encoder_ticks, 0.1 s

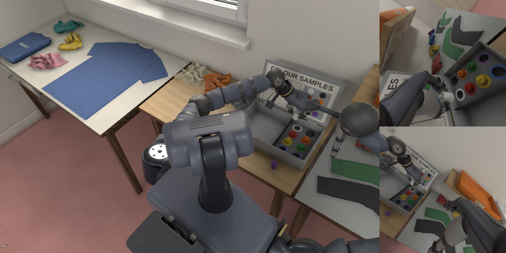R joints 122 50 -85 123 -92 93 -107, 444 -162 352, 0 0 -100, 100 0 0, 96, tips 15 -12 123, 21 106 124, 4 106 125, -13 107 122, -28 104 102. L joints 76 21 -67 66 85 -62 -50, 682 45 137, 30 4 -95, -14 99 0, 19, tips 15 -28 124, 24 -63 125, 6 -62 125, -11 -42 56, -22 -42 51. Torso joints 604. Base. Camera -165 -187 1006, 45 49 -75, 64 -76 -11
3440,2619,1086,3450,1007,3109,828,96,15,-12,123,21,106,124,4,106,125,-13,107,122,-28,104,102,2918,2289,1282,2796,3020,1338,1483,19,15,-28,124,24,-63,125,6,-62,125,-11,-42,56,-22,-42,51,604,0,0,2048

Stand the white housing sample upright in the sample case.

3441,2617,1087,3448,1009,3110,828,96,15,-12,123,21,106,124,4,106,125,-13,107,122,-28,104,102,2915,2255,1261,2738,3040,1366,1433,5,15,-38,122,23,-57,123,6,-57,123,-11,-43,56,-22,-42,51,603,0,0,2048
